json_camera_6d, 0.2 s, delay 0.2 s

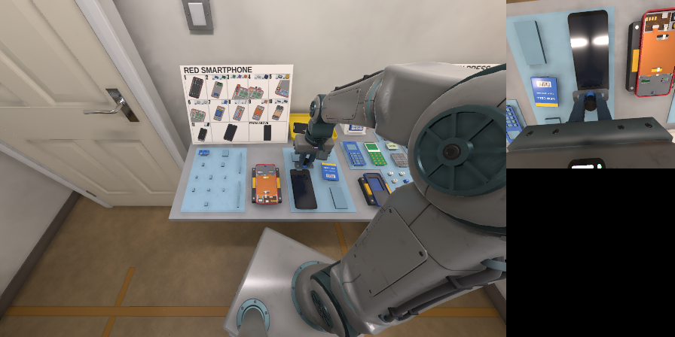R 188 -21 610, 0 58 82, -100 0 0, 19. Base. Head 26 55. Camera 552, 0 -57 -82
{"arm": {"position": [0.188, -0.021, 0.610], "rotation": [0.003, 0.816, -0.578, -1.000, 0.000, -0.004], "gripper": 0.019}, "base": [0.000, 0.000, 0.000], "head": [0.452, 0.959]}

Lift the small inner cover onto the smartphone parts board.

{"arm": {"position": [0.264, -0.074, 0.650], "rotation": [0.003, 0.818, -0.575, -1.000, 0.002, -0.001], "gripper": 0.000}, "base": [0.000, 0.000, 0.000], "head": [0.451, 0.958]}
